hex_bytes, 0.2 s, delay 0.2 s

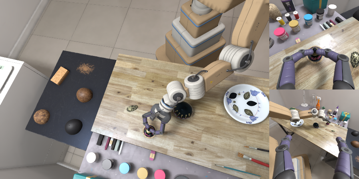R 37 479 611, 18 52 -84, -98 -2 -22, 126, tips 0 -74 146, 0 74 147. L -70 785 94, -52 67 -53, -71 0 70, 6, tips 0 13 130, 0 -9 131. Camera 839, -16 92 35, 99 17 0

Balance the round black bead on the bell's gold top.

800800800800800800000800800800800800800800800800800800800F988008008008007F480C
